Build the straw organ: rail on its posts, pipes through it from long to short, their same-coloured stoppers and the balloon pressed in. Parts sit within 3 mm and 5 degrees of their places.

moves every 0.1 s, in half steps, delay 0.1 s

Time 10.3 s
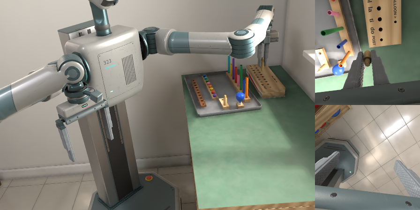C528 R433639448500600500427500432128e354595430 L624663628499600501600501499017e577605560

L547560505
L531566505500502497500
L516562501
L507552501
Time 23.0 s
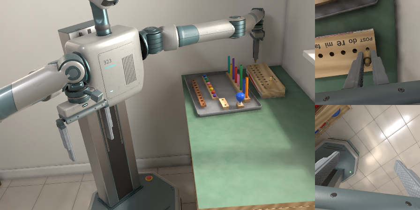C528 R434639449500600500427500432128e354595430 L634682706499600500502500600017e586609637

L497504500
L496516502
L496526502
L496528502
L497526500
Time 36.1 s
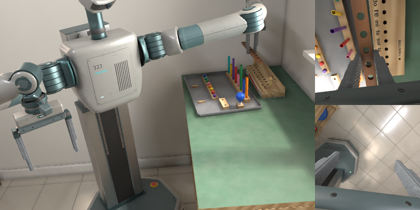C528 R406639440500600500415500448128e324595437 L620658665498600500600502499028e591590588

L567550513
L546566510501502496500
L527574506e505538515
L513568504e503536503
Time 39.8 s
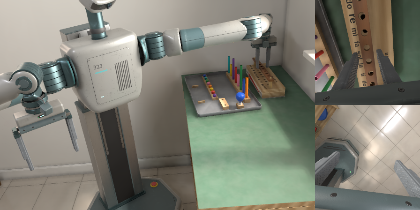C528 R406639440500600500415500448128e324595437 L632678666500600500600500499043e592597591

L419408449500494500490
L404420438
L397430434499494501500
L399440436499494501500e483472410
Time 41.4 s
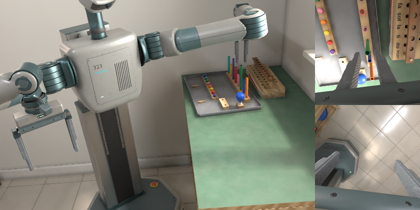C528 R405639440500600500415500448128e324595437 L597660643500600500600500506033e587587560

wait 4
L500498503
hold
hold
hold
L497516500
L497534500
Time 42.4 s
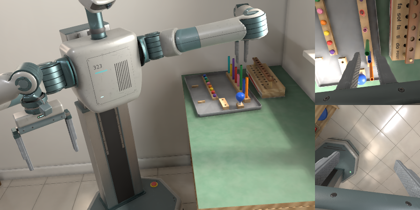C528 R405639440500600500415500448128e324595437 L597660644500600500600500506033e587588560

L497554500
L499560501
L499560501
L497552503
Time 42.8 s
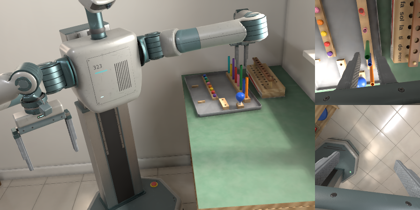C528 R405639440500600500415500448128e324595437 L597669643500600500600500506033e588592561

L496534502
hold
L497504500
L499500501500500500468
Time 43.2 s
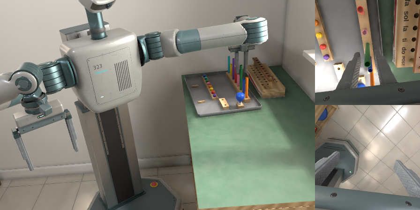C528 R405639440500600500415500448128e324595437 L597675643500600500600500506033e588594561

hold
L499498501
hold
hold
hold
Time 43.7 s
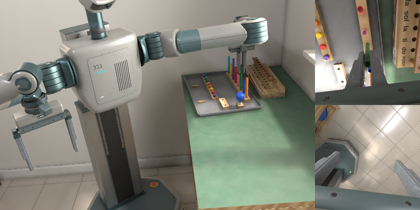C528 R405639440500600500415500448128e324595437 L597675643500600500600500506012e588594561

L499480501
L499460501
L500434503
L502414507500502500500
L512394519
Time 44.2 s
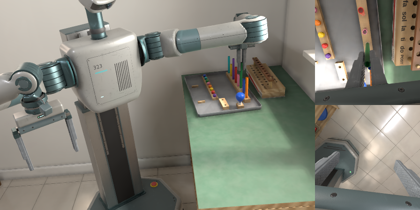C528 R405639440500600500415500448128e324595437 L597668644500600500600500506012e587590561

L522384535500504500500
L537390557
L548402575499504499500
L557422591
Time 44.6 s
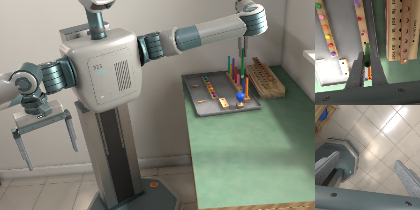C528 R405639440500600500415500448128e324595437 L601649650499600500600501504012e588582569

L564438601499504499500
L572454608
L575464611501504499500
L575472613
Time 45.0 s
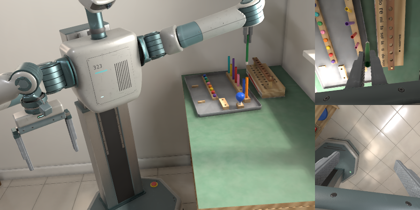C528 R405639440500600500415500448128e324595437 L613639667499600499600501502012e589579590

L573478612501504496500
L569486605
L563494594500504497500
L552506579
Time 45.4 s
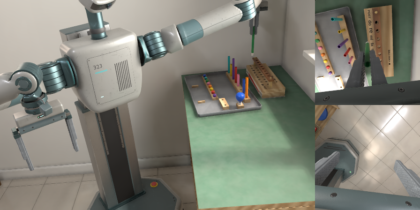C528 R406639440500600500415500448128e324595437 L625635685499600500600501500012e586581615

L542516564
L531530546501502496500
L522540532
L513544518500502497500
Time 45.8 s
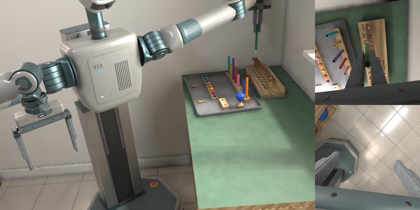C528 R405639440500600500415500448128e324595437 L632638696499600500600501498012e582585630

L506542508
L499528504
hold
hold
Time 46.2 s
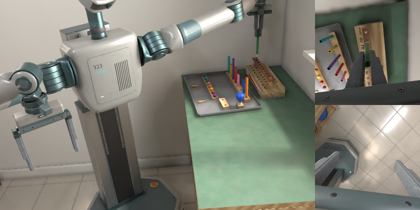C528 R406639440500600500415500448128e324595437 L634645697499600500600501498012e582588631

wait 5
L497496500
hold
hold
L497508500
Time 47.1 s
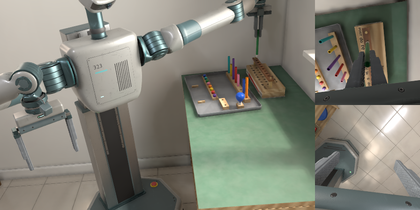C528 R406639440500600500415500448128e324595437 L634645697499600500600501498012e582588631

L497520500
L497528500
L497528500
L497532500
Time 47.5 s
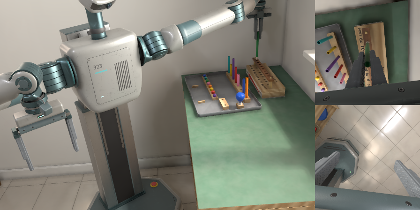C528 R406639440500600500415500448128e324595437 L634650697499600500600501498012e583589630

L497536500
L497544500
L497548500
L497552500
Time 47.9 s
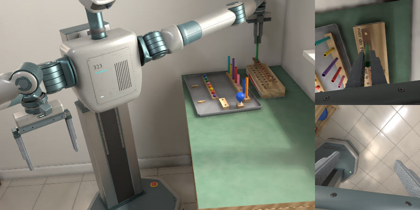C528 R406639440500600500415500448128e324595437 L634657697499600500600501498012e584592629

L497552500
L497550500
L497544500
L496528502
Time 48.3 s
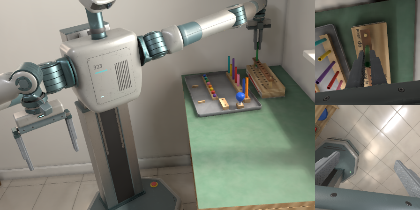C528 R406639440500600500415500448128e324595437 L634666697500600500600500498012e584594629

L497512500
hold
hold
hold
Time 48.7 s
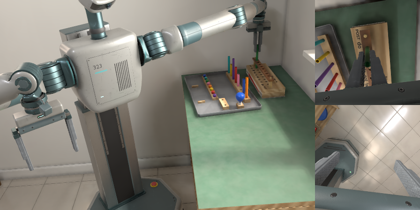C528 R405639440500600500415500448128e324595437 L634668697500600500600500498012e584595629

L497498503500500500520
L497494503
L496478502
L497454500
L496426499
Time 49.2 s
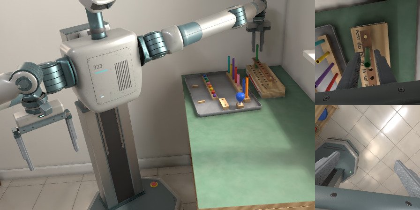C528 R406639440500600500415500448128e324595437 L634666697500600500600500498032e584594628

L487412496500498500500
L461422486e511470456
L431442474500496500500
L405464461500494500500
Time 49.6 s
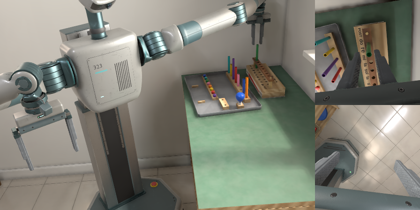C528 R405639440500600500415500448128e324595437 L630653696500600500600500499032e585589622

L385480450500494500500
L375494449499494501500
L378506452499494501500
L392518457
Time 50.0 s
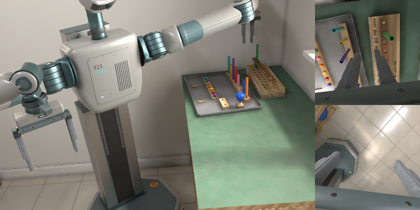C528 R406639440500600500415500448128e324595437 L612650688501600500600499502032e588582605

L410528465499496504500
L428538471499496504500
L447548481
L464554489
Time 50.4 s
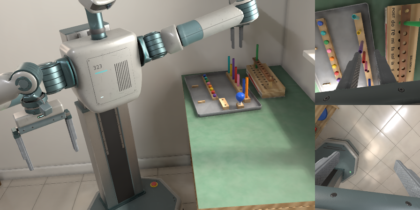C528 R405639440500600500415500448128e324595437 L598655682501600500600499505032e589582598

L480552495500498503500
L491542497
hold
hold
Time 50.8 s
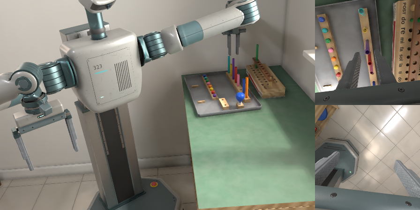C528 R405639440500600500415500448128e324595437 L594664681500600500600500506032e590584598

hold
hold
L497516503
L497534503
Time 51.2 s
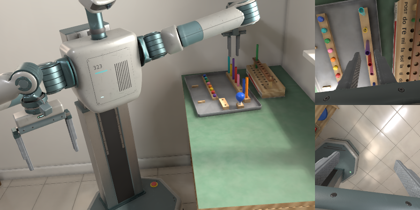C528 R405639440500600500415500448128e324595437 L594665681499600500600501506032e590584598

L497552503
L497560500
L497560500
L497552500
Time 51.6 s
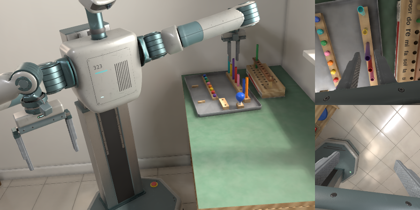C528 R406639440500600500415500448128e324595437 L594675681499600500600501506032e590586600

L497532500
L497514500
hold
L497500500501500499468
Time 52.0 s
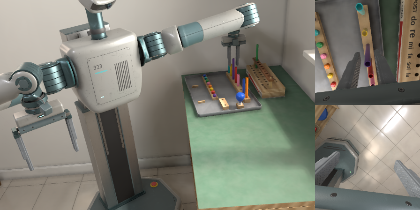C528 R406639440500600500415500448128e324595437 L594679681499600500600501506032e590588600

L499498501
hold
hold
hold
hold
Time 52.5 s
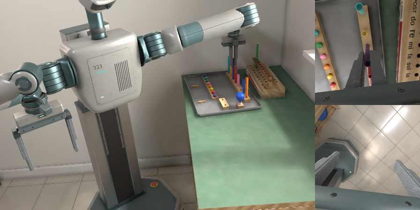C528 R405639440500600500415500448128e324595437 L594679681500600500600500506012e590587600

L497480500
L499458501
L509430503500502500500
L523412505
L548402510500504500500
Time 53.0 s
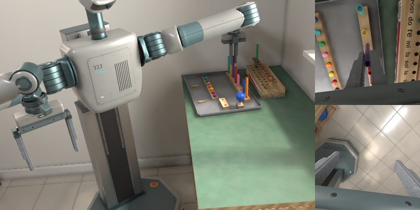C528 R406639440500600500415500448128e324595437 L595672681500600500600500505012e590585599

L573400516500506500500
L593406521499506499500
L604414523499506499500
L610424523499506499500
